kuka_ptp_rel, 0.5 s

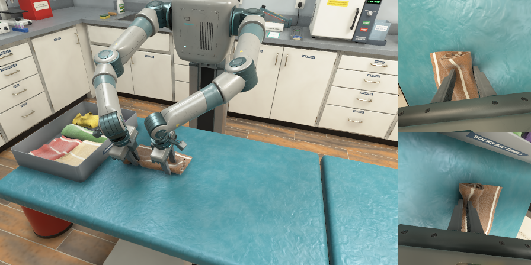R joints 73 7 -92 45 95 -94 -53, 654 -83 24, -40 0 -92, -92 -1 40, 10. L joints 80 10 -108 58 107 -80 -44, 634 63 22, -33 0 -94, 94 0 -33, 46. Torso joints 696. Base. Camera 1352 409 724, -79 -25 -56, -32 95 3

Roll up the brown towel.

R: GRIP(8.1)
L: PTP_REL {A1 0.08, A2 0.21, A3 -0.02, A4 0.56, A5 -0.29, A6 0.36, A7 0.37}
L: GRIP(31.4)
